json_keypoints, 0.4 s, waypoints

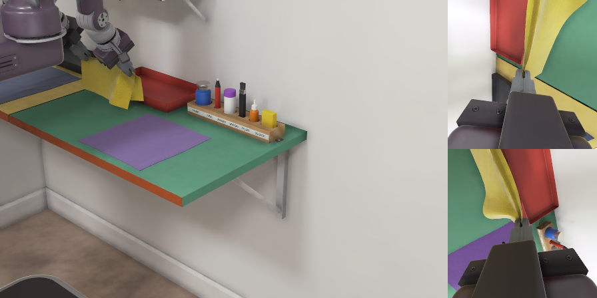R 423 -57 138, 58 13 -81, 82 -15 56, 3. L 423 138 138, 60 0 -80, -80 0 -60, 3. Base. Camera -727 -1430 767, 67 59 -44, 66 -75 0
{"right": {"points": [354.1, -72.3, 235.2, 413.9, -55.0, 132.0, 432.6, -58.5, 144.9]}, "left": {"points": [351.0, 138.4, 233.9, 413.8, 137.9, 131.0, 432.5, 138.0, 145.1]}, "base": [0.0, 0.0, 0.000]}

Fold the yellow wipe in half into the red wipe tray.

{"right": {"points": [371.4, -73.4, 216.9, 458.9, -67.0, 134.1, 474.5, -69.2, 154.4]}, "left": {"points": [369.1, 128.5, 216.5, 458.0, 127.9, 135.0, 472.5, 127.8, 154.4]}, "base": [0.6, 0.0, 0.000]}
